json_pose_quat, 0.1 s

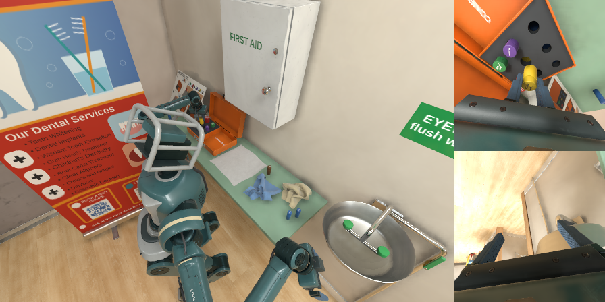R 430 -450 181, 54 -20 -82, 35 94 0, 110. L 258 632 117, 14 27 -95, -87 49 1, 27. Base. Camera 117 -575 935, 18 70 -69, 96 -28 -4
{"right": {"position": [0.430, -0.450, 0.181], "rotation": [0.296, 0.169, 0.939, -0.051], "gripper": 0.110}, "left": {"position": [0.258, 0.632, 0.117], "rotation": [0.132, -0.498, 0.853, 0.080], "gripper": 0.027}, "base": [0.000, 0.000, 0.000]}

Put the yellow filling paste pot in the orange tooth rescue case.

{"left": {"position": [0.270, 0.629, 0.106], "rotation": [0.137, -0.491, 0.857, 0.078], "gripper": 0.022}}
